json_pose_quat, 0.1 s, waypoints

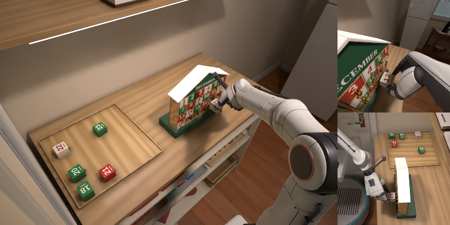R 561 -340 139, 42 6 -90, 13 -99 0, 22, tips 21 37 176, 21 96 178, 9 64 89, -15 60 80, -31 59 73. Base. Camera 89 345 852, 55 -44 -71, -58 -81 6
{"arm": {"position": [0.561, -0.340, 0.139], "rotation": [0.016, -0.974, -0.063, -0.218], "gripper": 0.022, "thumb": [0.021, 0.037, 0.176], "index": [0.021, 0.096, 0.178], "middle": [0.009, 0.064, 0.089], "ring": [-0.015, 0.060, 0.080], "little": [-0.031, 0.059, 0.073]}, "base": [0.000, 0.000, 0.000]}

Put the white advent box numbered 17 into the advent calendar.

{"arm": {"position": [0.573, -0.349, 0.139], "rotation": [0.012, -0.971, -0.048, -0.235], "gripper": 0.006, "thumb": [0.024, 0.062, 0.169], "index": [0.025, 0.070, 0.171], "middle": [0.009, 0.063, 0.090], "ring": [-0.014, 0.060, 0.080], "little": [-0.030, 0.058, 0.073]}}
